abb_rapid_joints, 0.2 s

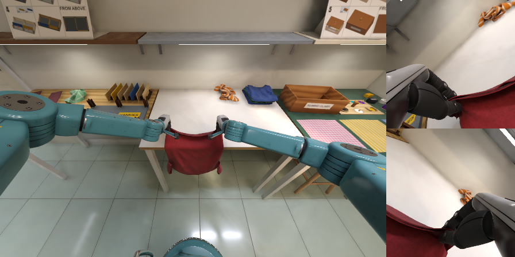R joints 70 32 -83 92 13 -62 78, 628 -135 848, 28 0 -96, 96 -1 28, 0, tips 17 41 125, 21 53 126, 4 47 124. L joints 98 25 -124 91 22 -53 108, 631 132 849, 28 0 -96, -96 1 -28, 0, tips 18 -44 124, 22 -54 127, 4 -44 124. Torso joints 283. Base. Head 0 46. Camera 159 0 1339, 70 0 -72, 0 -100 0
T_ROB_R: MoveAbsJ [69.7,31.7,-83.1,91.5,13.0,-61.5,78.1], vmax, fine, tool0;
T_ROB_R: g_MoveTo 0.0;
T_ROB_R: Set_thumb [16.8,41.3,125.3];
T_ROB_R: Set_index [21.1,52.8,126.4];
T_ROB_R: Set_middle [4.5,46.8,124.3];
T_ROB_L: MoveAbsJ [97.9,25.1,-123.9,90.7,21.6,-52.6,108.2], vmax, fine, tool0;
T_ROB_L: g_MoveTo 0.0;
T_ROB_L: Set_thumb [18.3,-44.2,124.4];
T_ROB_L: Set_index [22.1,-53.8,126.6];
T_ROB_L: Set_middle [4.5,-43.8,123.5];
Set_torso [282.7];
Set_base [0.0,0.0,0.0];
Set_head [0.0,45.8];

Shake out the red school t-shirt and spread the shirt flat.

T_ROB_R: MoveAbsJ [69.8,31.7,-83.1,91.3,13.6,-61.5,77.7], vmax, fine, tool0;
T_ROB_R: Set_thumb [19.5,74.8,108.6];
T_ROB_R: Set_index [19.0,29.0,115.1];
T_ROB_R: Set_middle [5.0,38.1,119.0];
T_ROB_L: MoveAbsJ [97.9,25.1,-123.9,90.6,22.2,-52.4,107.8], vmax, fine, tool0;
T_ROB_L: Set_thumb [18.5,-74.3,108.8];
T_ROB_L: Set_index [18.8,-30.0,115.2];
T_ROB_L: Set_middle [4.9,-36.7,119.6];
Set_head [0.0,45.6];
